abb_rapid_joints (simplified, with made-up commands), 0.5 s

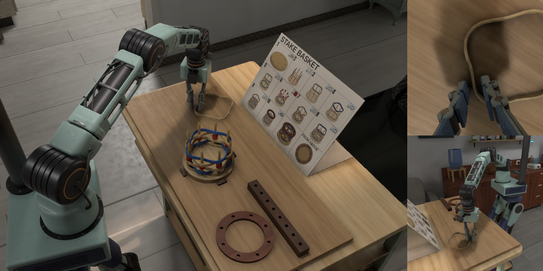R joints -44 65 7 54 -7 61 -7, 478 486 873, -1 0 -100, 84 -54 -1, 22. Torso joints 397. Base. Camera 164 -657 1874, 21 68 -70, 96 -29 0
MoveAbsJ [-43.8,65.1,7.4,54.2,-7.0,61.3,-7.0], v10, fine, tool0;
g_MoveTo 22.0;
Set_torso [397.5];
Set_base [0.0,0.0,0.0];

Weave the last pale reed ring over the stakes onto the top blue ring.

MoveAbsJ [-43.6,64.9,7.5,54.7,-7.0,60.9,-7.3], v10, fine, tool0;
g_MoveTo 0.0;
